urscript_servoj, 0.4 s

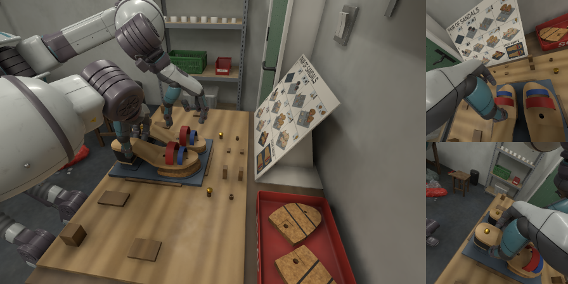R joints 134 39 -90 104 125 -64 -31, 633 21 103, -18 1 -98, -8 100 3, 51, tips 21 20 153, 28 92 154, 5 92 154. L joints 150 40 -104 109 77 -88 95, 759 128 134, -9 -5 -100, -88 -46 10, 53, tips 22 -7 154, 21 -107 154, 9 -54 93. Torso joints 285. Base. Camera 949 -414 463, -15 79 -59, 98 19 0
servoj([2.3339, 0.6757, -1.5718, 1.8214, 2.1886, -1.1205, -0.5492]) # right
rq_move(145) # right
set_thumb([0.021, 0.020, 0.153]) # right
set_index([0.028, 0.092, 0.154]) # right
set_middle([0.005, 0.092, 0.154]) # right
servoj([2.6216, 0.7006, -1.8126, 1.9026, 1.3387, -1.5433, 1.6545]) # left
rq_move(141) # left
set_thumb([0.022, -0.007, 0.154]) # left
set_index([0.021, -0.107, 0.154]) # left
set_middle([0.009, -0.054, 0.093]) # left
set_torso([0.285])
set_base([0.000, 0.000, 0.0000])

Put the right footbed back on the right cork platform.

servoj([2.3312, 0.6742, -1.5728, 1.8221, 2.1679, -1.1101, -0.5543]) # right
rq_move(177) # right
set_thumb([0.025, 0.070, 0.137]) # right
set_index([0.029, 0.059, 0.144]) # right
set_middle([0.007, 0.075, 0.149]) # right
rq_move(168) # left
set_thumb([0.022, -0.017, 0.148]) # left
set_index([0.022, -0.099, 0.149]) # left
set_base([0.000, 0.000, 0.0001])
